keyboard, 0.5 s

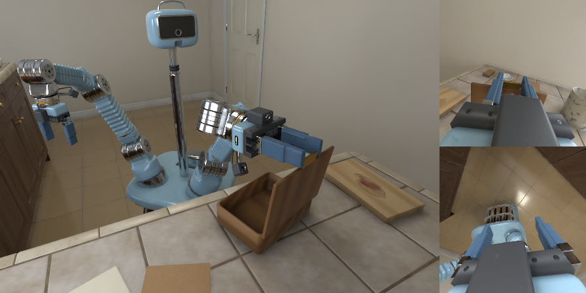R -543 395 783, 0 100 0, -94 0 34, 94. L 134 210 360, 67 -4 -75, -75 0 -67, 40. Camera 1320, -1 48 87, 100 1 0

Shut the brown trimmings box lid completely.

L> a50 f17 w55 i6 j5 x2
